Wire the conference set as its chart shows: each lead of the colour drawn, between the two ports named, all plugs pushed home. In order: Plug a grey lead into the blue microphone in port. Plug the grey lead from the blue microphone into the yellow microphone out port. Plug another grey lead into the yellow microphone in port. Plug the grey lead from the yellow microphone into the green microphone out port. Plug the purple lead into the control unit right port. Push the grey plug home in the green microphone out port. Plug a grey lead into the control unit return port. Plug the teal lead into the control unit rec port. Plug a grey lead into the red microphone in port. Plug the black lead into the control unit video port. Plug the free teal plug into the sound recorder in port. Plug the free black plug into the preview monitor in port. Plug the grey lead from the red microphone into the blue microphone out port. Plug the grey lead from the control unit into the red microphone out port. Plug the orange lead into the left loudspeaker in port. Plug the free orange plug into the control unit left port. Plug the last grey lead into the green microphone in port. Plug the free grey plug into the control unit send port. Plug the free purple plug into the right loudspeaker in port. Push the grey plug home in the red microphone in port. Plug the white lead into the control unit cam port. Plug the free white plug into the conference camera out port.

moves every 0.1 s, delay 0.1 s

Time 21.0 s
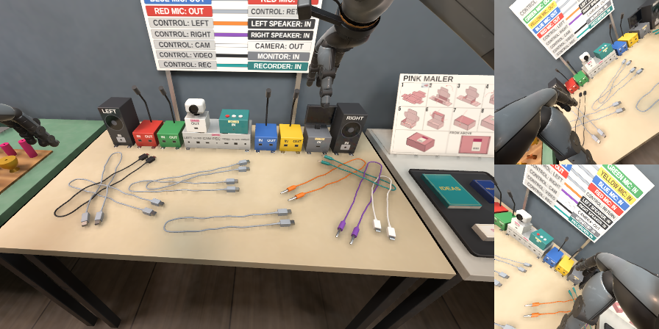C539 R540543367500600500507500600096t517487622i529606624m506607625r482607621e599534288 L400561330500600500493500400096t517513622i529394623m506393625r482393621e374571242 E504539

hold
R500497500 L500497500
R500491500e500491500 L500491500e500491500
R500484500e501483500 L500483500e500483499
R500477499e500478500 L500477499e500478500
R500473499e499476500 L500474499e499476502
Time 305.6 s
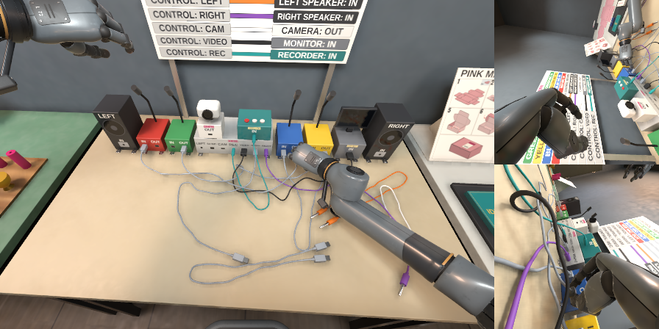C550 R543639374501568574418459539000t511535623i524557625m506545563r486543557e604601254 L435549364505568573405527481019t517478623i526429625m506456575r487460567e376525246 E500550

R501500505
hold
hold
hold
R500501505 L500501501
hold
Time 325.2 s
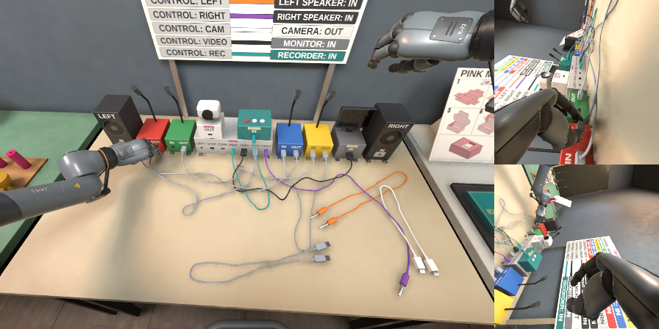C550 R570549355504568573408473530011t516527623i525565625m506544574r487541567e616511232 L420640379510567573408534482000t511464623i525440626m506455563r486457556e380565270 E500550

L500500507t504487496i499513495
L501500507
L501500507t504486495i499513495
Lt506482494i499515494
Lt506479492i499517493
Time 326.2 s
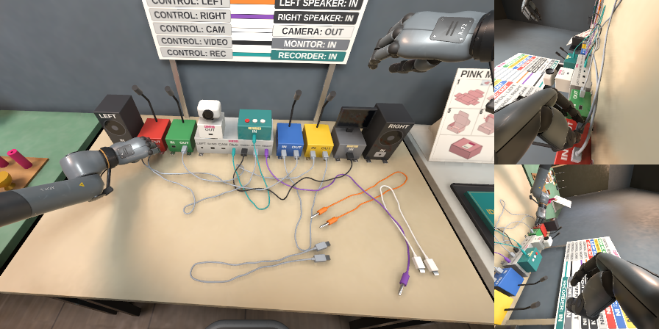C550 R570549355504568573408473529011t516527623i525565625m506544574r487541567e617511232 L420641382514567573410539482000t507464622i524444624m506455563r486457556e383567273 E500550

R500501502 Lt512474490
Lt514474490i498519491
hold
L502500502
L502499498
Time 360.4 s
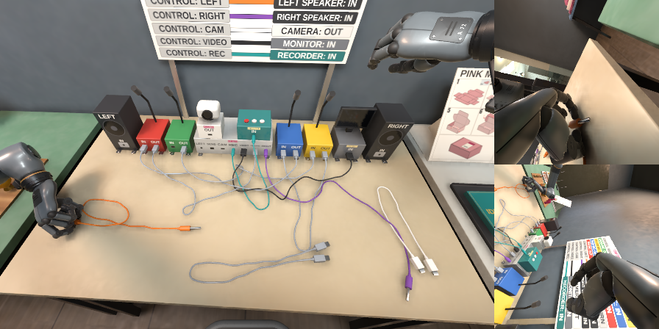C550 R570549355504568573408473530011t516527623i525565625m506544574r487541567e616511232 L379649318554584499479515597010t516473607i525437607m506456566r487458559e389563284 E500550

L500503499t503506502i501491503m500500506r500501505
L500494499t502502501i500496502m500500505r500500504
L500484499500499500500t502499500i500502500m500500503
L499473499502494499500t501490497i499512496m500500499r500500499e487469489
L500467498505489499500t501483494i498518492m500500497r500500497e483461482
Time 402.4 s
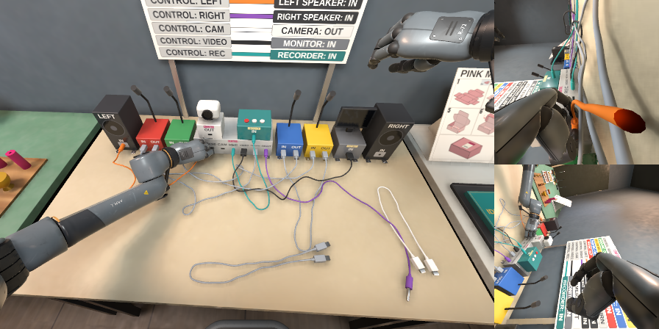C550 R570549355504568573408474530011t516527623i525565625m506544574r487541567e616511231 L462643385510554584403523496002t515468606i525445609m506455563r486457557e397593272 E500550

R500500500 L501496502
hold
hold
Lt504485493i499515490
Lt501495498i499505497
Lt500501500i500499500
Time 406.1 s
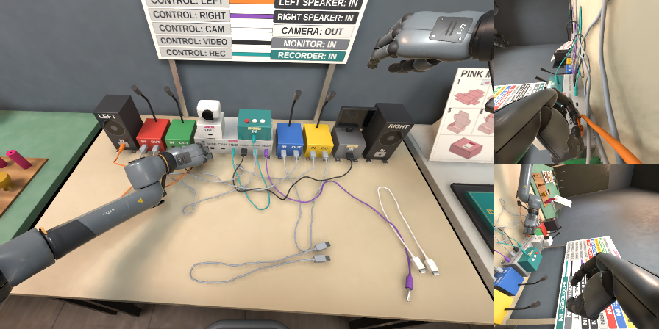C550 R570549355504568573408474530011t516527623i525565625m506544574r487541567e616511232 L462641379510554584403523497000t517465607i524448607m506456571r487460563e393593266 E500550

L500500500t503483491i499514491m500500497r500500497
L500500501t503481490i499515490m500500497r500500497
L500500503t503481489i499516489m500500497
L500500505t504479488i499517487m500500497r500499498
L500500508t504478487
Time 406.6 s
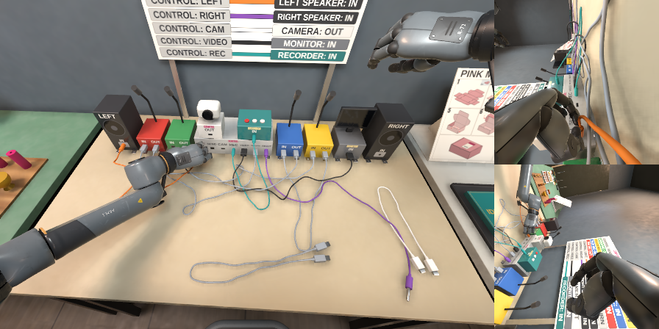C550 R570549356504568573408474530011t516527623i525565625m506544574r487541567e616511232 L462641379510554584403523497000t517465608i524449609m506456566r487460559e393593267 E500550

L501499510m500499498r500499499
L500499512r500499499
L500499514
R501502503 L500499515
L501499515
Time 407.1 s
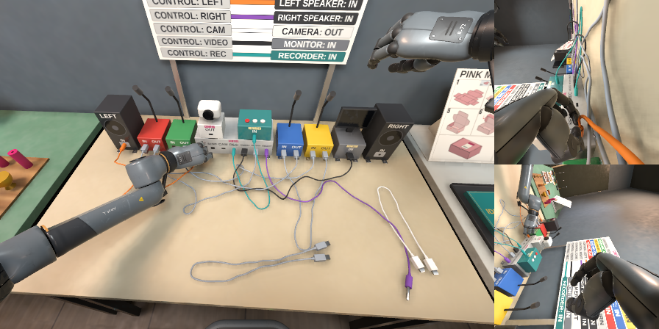C550 R570549356504568573408473529011t516527623i525565625m506544574r487541567e617511233 L462641380510554583403523497000t517465608i524449608m506455563r487458557e394592269 E500550

R501502504
hold
L499504503t504484492r500499499
R499501502 L496504495i499515490r500499500
R497499500 L495501493t505484492i499516489
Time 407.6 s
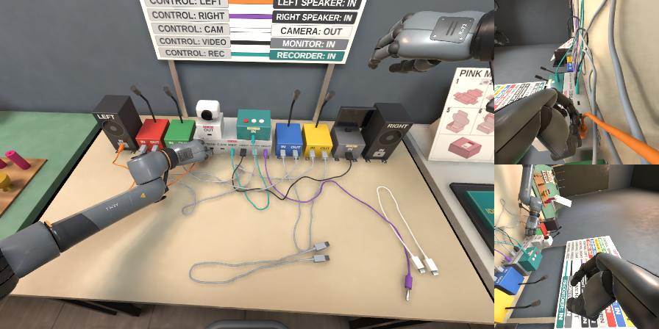C550 R570549355504568573408473530011t516527623i525565625m506544574r487541567e616511231 L462641382510554584403523497000t516459605i524452607m506455563r487458557e394592269 E500550

R497499499 L494501496t506484491i499516488
hold
Lt506485491i499516488
Lt506484490i499516487
Li499517487
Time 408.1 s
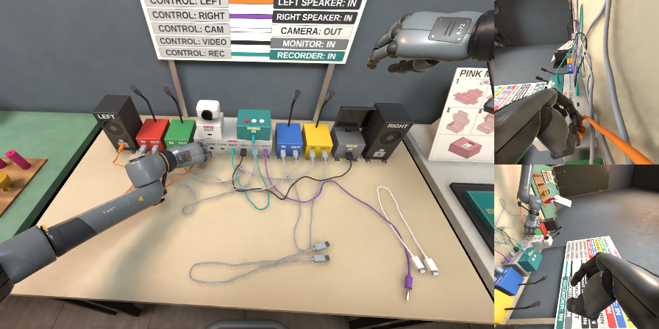C550 R569550356504568573408473530011t516527623i525565625m506544574r487541567e616511232 L462641380510554584403523497000t515457606i524453607m506455563r486457557e393592268 E500550

L497501500
hold
R500500500 L497502501
L498502501t505489494i499513490m500499498r500499498
R500499500 Lt504494496i499508493m500499497
Lt503498499i500504497r500499498
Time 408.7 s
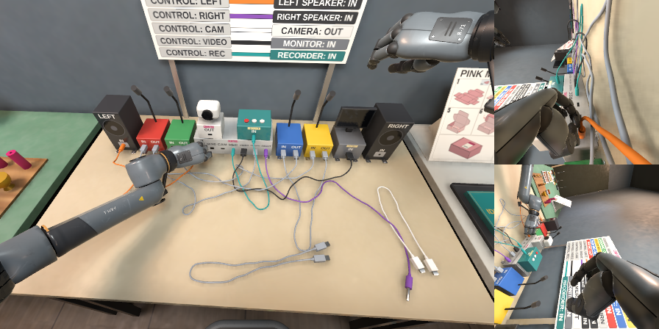C550 R570550355504568573408473529011t516527623i525565625m506544574r487541567e616511232 L462641380510554584403523497000t514456605i524453607m506455562r486457556e393593268 E500550

Lt502503501i500499500m500499498r500499498
Lm500501502r500501501
Lt502499499i500502498m500501505r500502503
Lt503496498i500505497r500502504
Lt502501499i500499499m500500506r500501505
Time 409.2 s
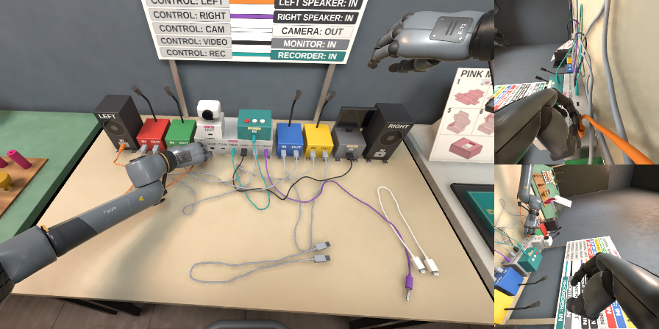C550 R570549355504568573408474530011t516527623i525565625m506544574r487541567e616511232 L462641380510554584403523497000t514459606i524451608m506455564r487458557e393593268 E500550

Lt502509501i501489501m500500506r500500506
Lt501513502i501484502m500500506r500500507
Lt502513504m500500506r500501505
Lt503511503m500501505r500501504
Lt502503501i500499500
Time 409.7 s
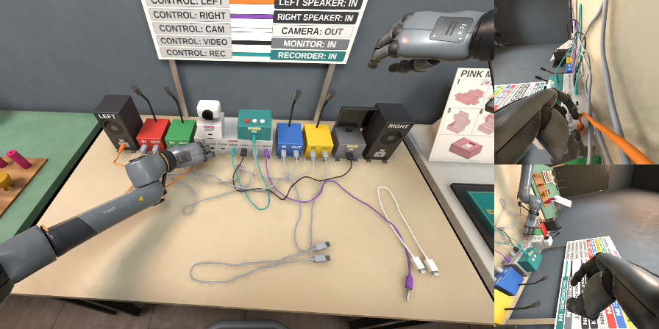C550 R570549355504568573408474530011t516527623i525565625m506544574r487541567e616511232 L461641380510554584403523497009t516471608i526436609m506456573r487459565e393592268 E500550

Lt501499499
R500500499 L500497498t500498499
L500491494
L500485489
L499479483
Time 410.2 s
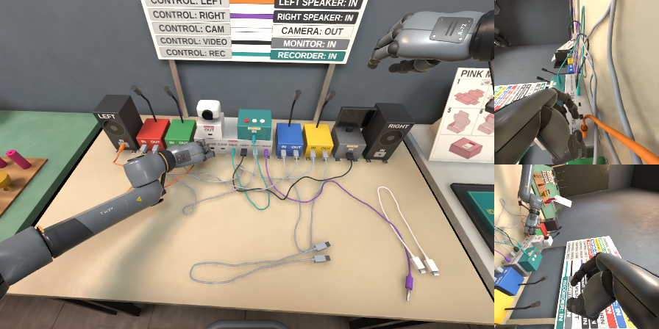C550 R570549355504568573408474530011t516527623i525565625m506544574r487541567e616511232 L462638379510554584403523497010t518472608i526436609m506456575r487460567e392592267 E500550

L498474479
L498473477
L499475478
L499477482
L499481487
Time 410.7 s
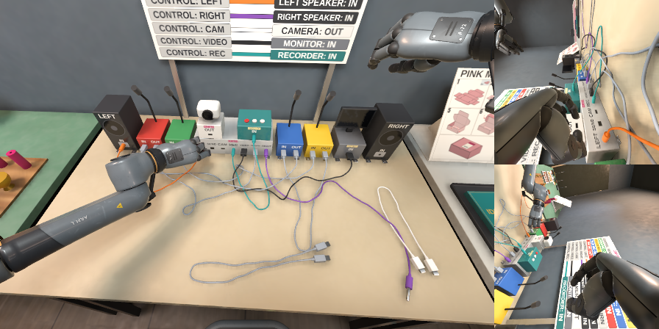C550 R570549355504568573408474529011t516527623i525565625m506544574r487541567e616511232 L461625367510554584403523497010t518472607i526436609m506456575r487460567e384585259 E500550

L500490493
hold
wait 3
Li500500501
Lt499503504i500494507
Lt499516514i502480515
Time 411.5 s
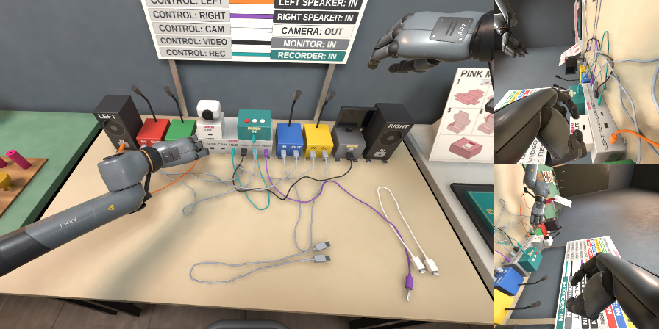C550 R570549355504568573408474530011t516527623i525565625m506544574r487541567e616511232 L461621365510554584403523497010t518472607i526436609m506456575r487460567e381582256 E500550

Lt499531516i503467514
Lt500536509i503470507
Lt501524501i502480499
Lt501512498
hold
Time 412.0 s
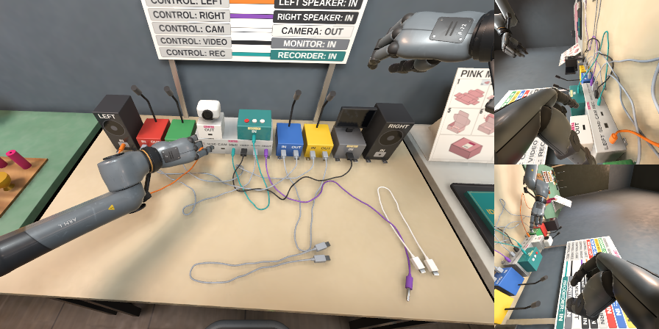C550 R570549355504568573408474530011t516527623i525565625m506544574r487541567e616511232 L461621365510554584403523497065t517509623i529398625m506456575r487460567e381582256 E500550

hold
hold
L511499491499505500500t500491501i500502500
L524498481498510500500t499486501i499507500
L534498475498514500500t499484501i499510500
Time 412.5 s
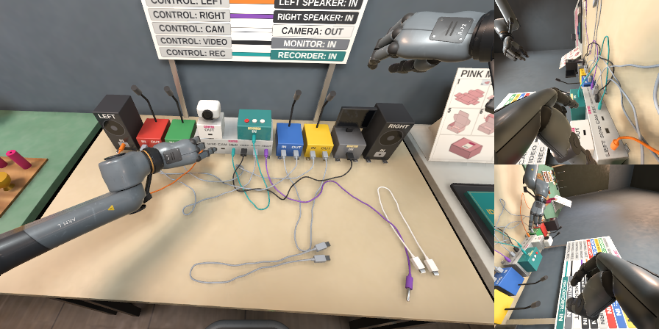C550 R570549355504568573408474530011t516527623i525565625m506544574r487541567e616511232 L464621362514555583403523502063t517507623i528400626m506456575r487460567e381580257 E500550

L539498471497517500500t500486500i499509499
L541497468497518500500t500486500i499509499
L541497468497517500500t500486500i499511500
L542498468496517500500t500486500i499512500
L543499468496518500500t500490500i499512500
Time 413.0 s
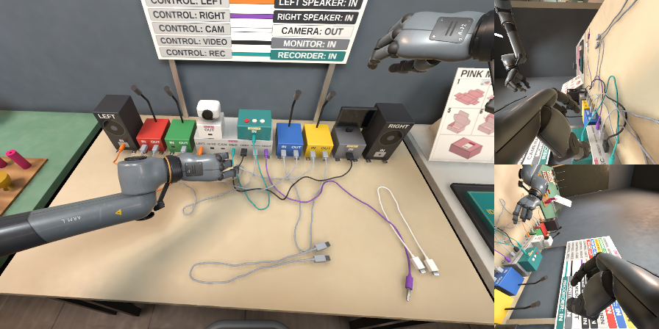C550 R570549355504568573408474530011t516527623i525565625m506544574r487541567e616511232 L486620345538558572407524529032t517485623i527417625m506456575r487460567e380571265 E500550

L542500469497518501500t500493500i499512500e512482532
L542500469497517501500t500494500i499512500e515483533
L542501469497516501500t501501500i500504500e519487533
L543502468497517501500t501488497i499514496m500500498r500500498e523490534
L543503468497516502500t500498500i500503500m500499500r500501500e527493534
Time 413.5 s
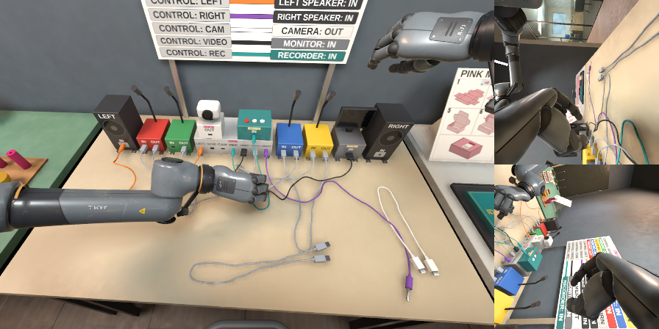C550 R570550355504568573408474530011t516527623i525565625m506544574r487541567e616511232 L510620327557562553421525556015t517476623i525432625m506456575r487460567e388563282 E500550

L543504469497516502500t500495499i499507498m500500499r500500499
L543504469497516502500t501486496i499514495m500500497r500500498
L542506470498515502500t500501500i500500501m500500501r500500501
L539511471498513502500t501494499i500504499m500500499r500500499
L535517473498511501500t499509503i501488504m500500502r500500502
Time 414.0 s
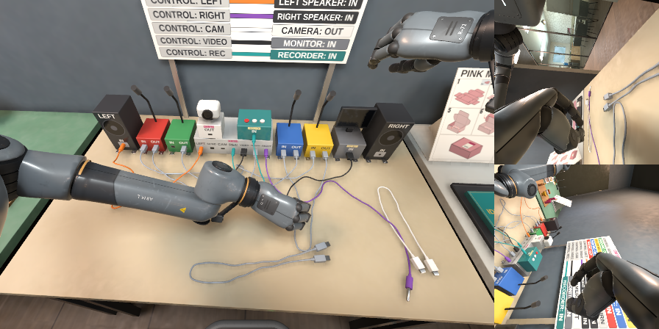C550 R570549355504568573408474530011t516527623i525565625m506544574r487541567e616511231 L533623309568566532439526575000t518465621i524444623m506456573r487460566e406561299 E500550

L527521480499508501500r500500501
L519524486499505501500
L512521491499503500500
L507516494500502500500
L504509497t500501500
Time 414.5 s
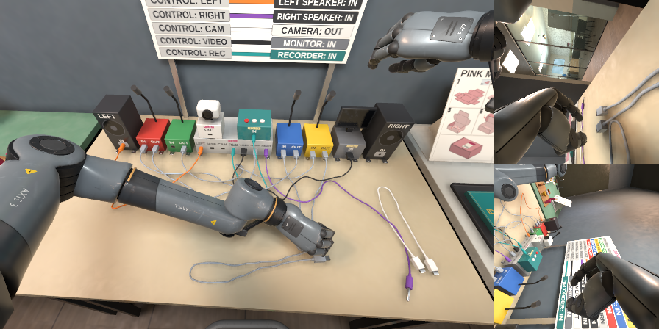C550 R570549355504568573408474530011t516527623i525565625m506544574r487541567e616511231 L545634300570568522448527581010t517472624i525435625m506456575r487460567e421568305 E500550

hold
hold
L500500500
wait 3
L503505500t500495500i499506500
L505509500499501500500
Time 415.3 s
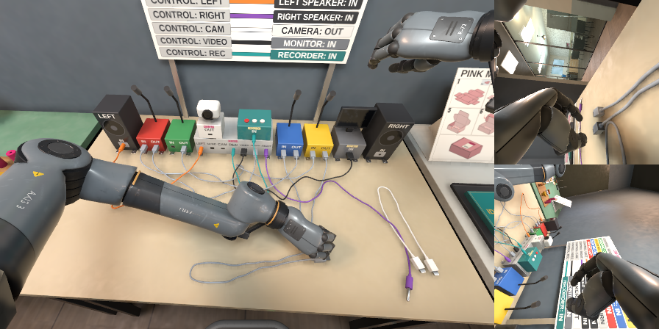C550 R570549355504568573408474530011t516527623i525565625m506544574r487541567e616511232 L546636299570568523448526581011t517472624i525435625m506456575r487460567e422570305 E500550

L505511500t500495500i499507499
L504511500t500496500i499507499
L502509499500501500500t500496500
L501507499t500496500i500504500
L500506500t500496500i500504500
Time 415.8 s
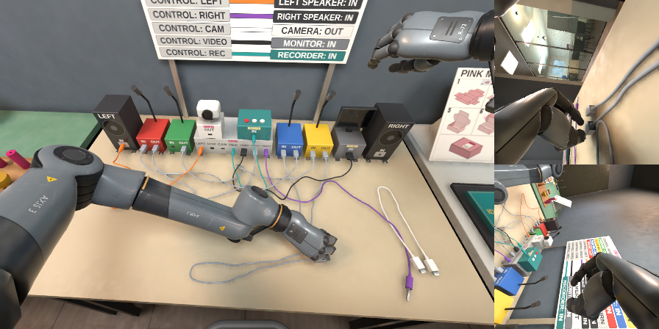C550 R570549355504568573408474530011t516527623i525565625m506544574r487541567e616511232 L548641299570568521449527582000t517466624i524445625m506456575r487460567e426574305 E500550

L499505501t500495500i500504500
L498504505t501495500i500499500
L497503509i500501500
L497503513t501497499i499507498r500500499
L496503514t501496498i499511496m500500497r500500497
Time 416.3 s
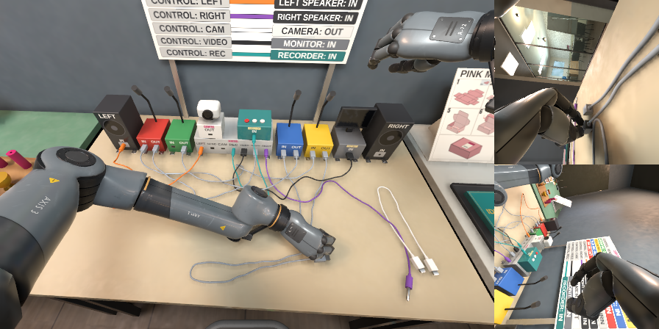C550 R570549355504568573408474530011t516527623i525565625m506544574r487541567e616511232 L547643300571568520450527582000t516459623i524443626m506456575r487460567e426574305 E500550

L496503513t501497498
L496503512
L497503508t501501499i500503498
Lt501508501i501494500m500500502r500500502
Lt500514501i501488500m500500503r500500503
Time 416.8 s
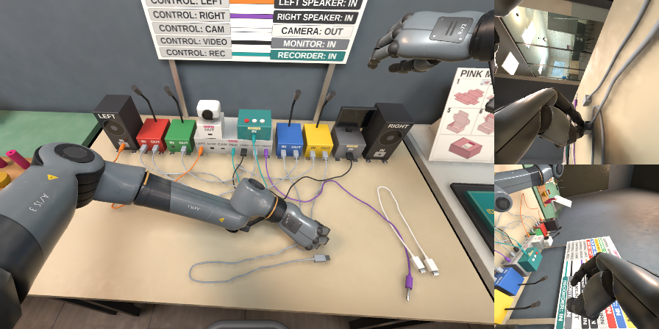C550 R570549355504568573408474530011t516527623i525565625m506544574r487541567e616511232 L546643305571568520450527582000t516460623i524446625m506456572r487460564e426573305 E500550

Lt500515501i501487500
Lt500513501i501489500
L500500500t500504500i500496500
hold
L500498500t500498500i500501500
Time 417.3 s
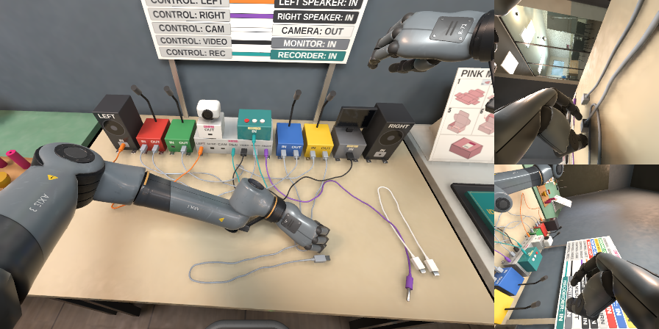C550 R570549355504568573408474530011t516527623i525565625m506544574r487541567e616511231 L546643306570568521450527582015t516476624i525432625m506456575r487460567e426573305 E500550

L499492498i500501500
L497485497
L495484495
L495488493
L497493494
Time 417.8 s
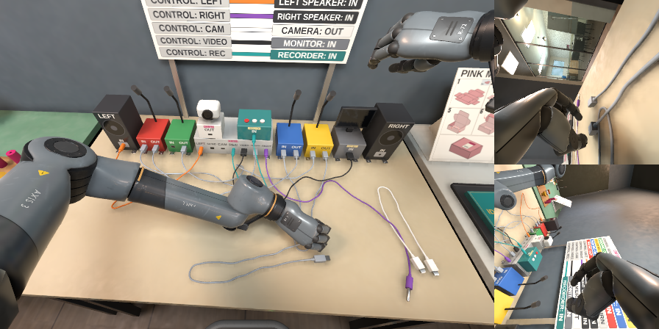C550 R570549355504568573408474530011t516527623i525565625m506544574r487541567e616511232 L545638304570568521450527582013t517474624i525433625m506456575r487460567e424569306 E500550

hold
L499499500
hold
hold
L500500499
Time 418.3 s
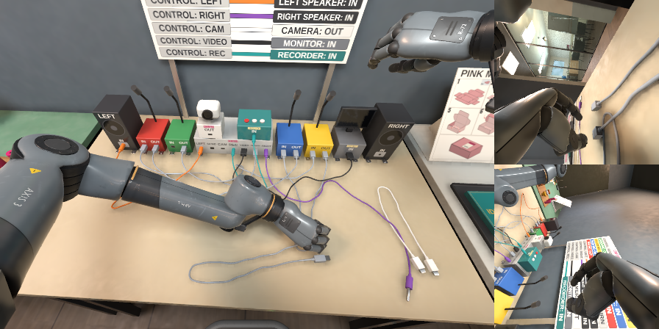C550 R570549355504568573408474530011t516527623i525565625m506544574r487541567e616511232 L544636303570568521450527582013t517474624i525433625m506456575r487460567e422568305 E500550

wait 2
L502506502500499500500
L504512504
L503514504
L502514503
L501512501
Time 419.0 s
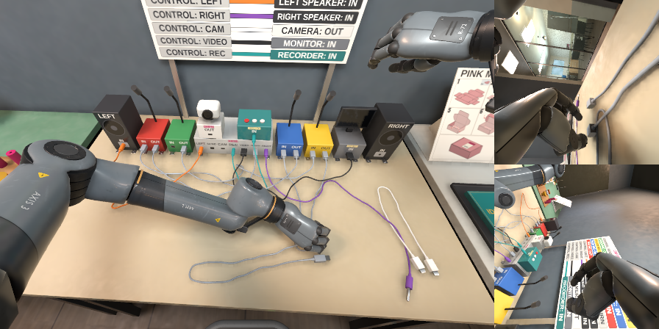C550 R570549355504568573408474530011t516527623i525565625m506544574r487541567e616511232 L545641304570568521449527582013t517474624i525433625m506456575r487460567e424571305 E500550

L501510500500499500500
L500507500
L500505500
hold
Lt502501500
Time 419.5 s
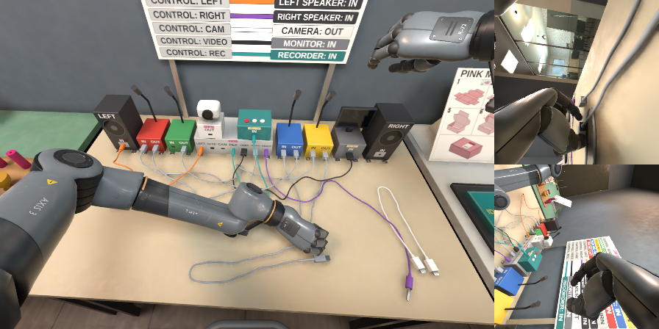C550 R570549355504568573408474530011t516527623i525565625m506544574r487541567e616511232 L545645304570568522448527581012t515473623i525433625m506456575r487460567e425575304 E500550

Lt503501500
Lt503496500i500504500
hold
Lt502496500i500504500
Lt502496500i500504500
Lt502496500i500504500
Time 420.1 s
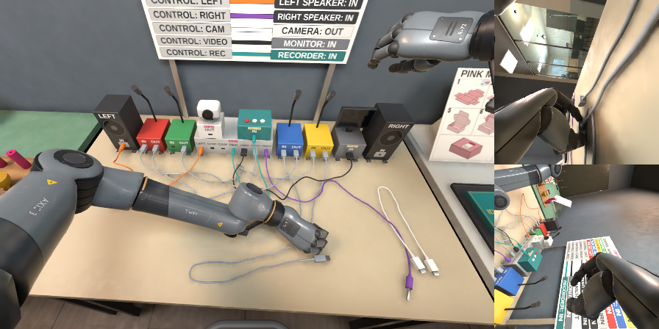C550 R570549355504568573408474530011t516527623i525565625m506544574r487541567e616511232 L545645305570568522448526581008t515471623i525437625m506456575r487460567e425575304 E500550

Li500504500
Lt502496500
Lt502495499i499506498
Lt504484495i499516494m500500497r500500497
Lt505475490i498525488
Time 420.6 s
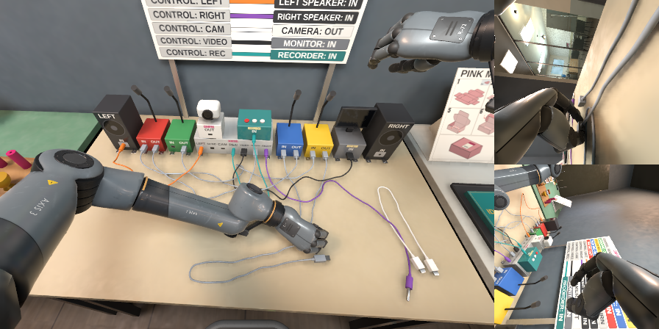C550 R570549355504568573408474530011t516527623i525565625m506544574r487541567e616511232 L545645305570568522448527581003t515468623i525440625m506456575r487460567e425575304 E500550

Lt505473489i498526487m500500497r500500497
Lm500500497r500500497
Li498525488m500500497r500500497
Lt507476491m500500497r500500497
Lm500500497r500500497
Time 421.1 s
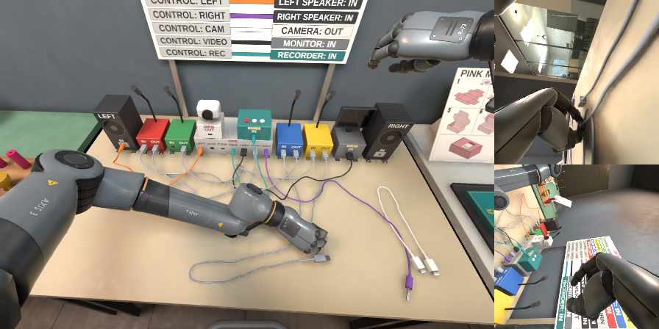C550 R570549355504568573408474530011t516527623i525565625m506544574r487541567e616511232 L545645304570568522448527581000t512464622i525442624m506456570r487460562e425575304 E500550

hold
L499495501t509477491m500500497r500499497
L499485500
L500473500500499500500t508483495i498519492m500500497
L500463499t508491498i499512496m500499498r500499499
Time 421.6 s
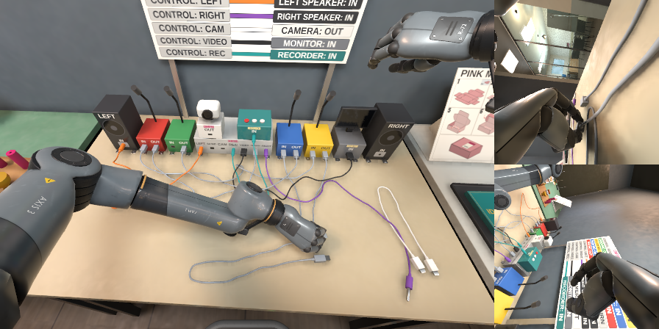C550 R570549355504568573408474530011t516527623i525565625m506544574r487541567e616511231 L545643304570568522448527581000t511464622i525442624m506456565r487459558e424573304 E500550

L496457501500497500500
L490454505500494500500i499512496r500499499
L480459510500489500500t504488496r500499499
L471466515500485499500
L465476518500483499500t503486496i499515494
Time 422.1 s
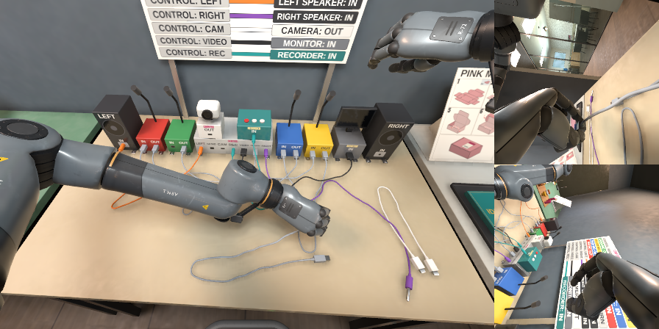C550 R570549355504568573408473529011t516527623i525565625m506544574r487541567e616511232 L540620307567568529440527575002t515466623i525441625m506455563r486458556e414559304 E500550

L462484520500482500500t503483494i499518492
L462488521500482500500t503481493i498520491
L462490521500482500500t504478492i498522490
L462492521500482500500t506476490i498523488
L460492522500482499500t507475490i498525488
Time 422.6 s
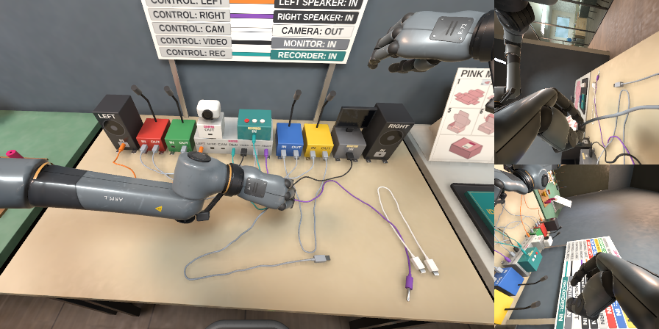C550 R570549355504568573408473529011t516527623i525565625m506544574r487541567e616511232 L520611319553569550418527551000t512465623i524442625m506455563r486457556e394558290 E500550

L458493523500482499500i498524488
L457495524500482500500t509476491
L457498525501483500500
L456500526501484500500
L456503526500486500500
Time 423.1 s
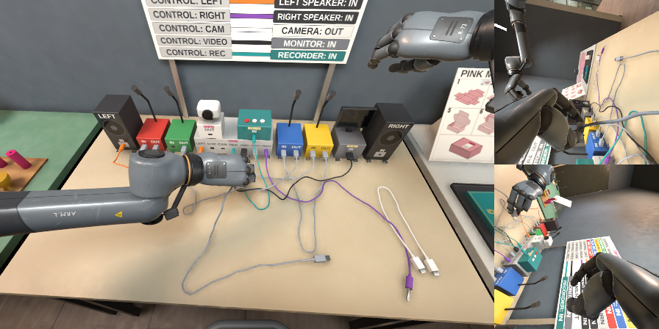C550 R570549355504568573408473529011t516527623i525565625m506544574r487541567e616511232 L497608333534568564406527521000t510464622i524442624m506455563r486457556e381560272 E500550

L456505526500487500500
L456508526500488500500t510479492i498522490
L456511526501490500500t510477491i498523488
L457513525501492500500t509484495i498517493
L458515524500493500500t508487496i499514494
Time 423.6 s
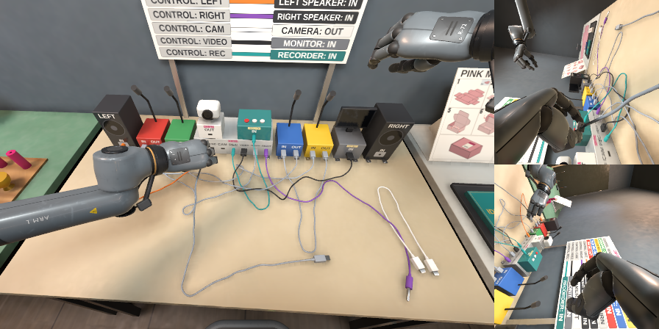C550 R570549355504568573408473529011t516527623i525565625m506544574r487541567e616511232 L472611347519569570404527499000t511465622i524442625m506455563r486457556e376561259 E500550

L458516525500493500500t508490498i499511496
L458517525500494500500t507489497
L459518524501495500500t505489497
L458517525501494500500t503488496
L462520524500494500500t503486496i499513495
